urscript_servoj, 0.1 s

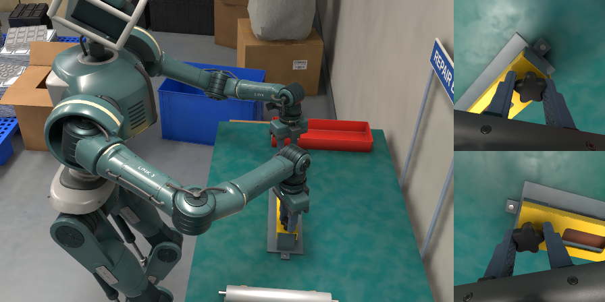R joints 75 30 -81 79 -103 89 -160, 534 -161 902, 0 0 -100, -46 89 0, 34. L joints 56 22 -48 79 -128 107 159, 535 157 901, 0 0 -100, 87 50 0, 33. Torso joints 411. Base. Camera 450 -1125 1827, -7 81 -59, 100 9 0
servoj([1.3160, 0.5302, -1.4136, 1.3805, -1.7907, 1.5612, -2.7840]) # right
rq_move(177) # right
servoj([0.9780, 0.3801, -0.8418, 1.3793, -2.2315, 1.8663, 2.7805]) # left
rq_move(178) # left
set_torso([0.411])
set_base([0.000, 0.000, 0.0000])

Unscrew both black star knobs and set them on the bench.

servoj([1.3183, 0.5306, -1.4118, 1.3815, -1.7892, 1.5647, -2.7838]) # right
rq_move(138) # right
rq_move(138) # left
set_base([0.000, 0.000, 0.0001])
